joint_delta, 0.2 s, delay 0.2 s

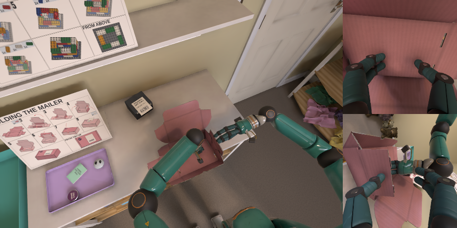R joints 38 50 -22 96 117 -65 -66, 460 -107 154, 2 94 -35, 1 35 94, 64, tips 0 -41 146, 12 40 146, -12 40 147. L joints 79 27 -68 80 72 -86 -23, 484 16 19, 0 -1 -100, 0 100 -1, 63, tips 0 41 146, 12 -39 146, -12 -40 146. Torso joints 473. Base. Camera 285 199 891, 45 -19 -87, -41 -91 -1

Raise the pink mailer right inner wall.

R474514531472525464456499t500501500i500500500m500500500 L493498493497493507499498t500498501i500501501m500501500 B500500500
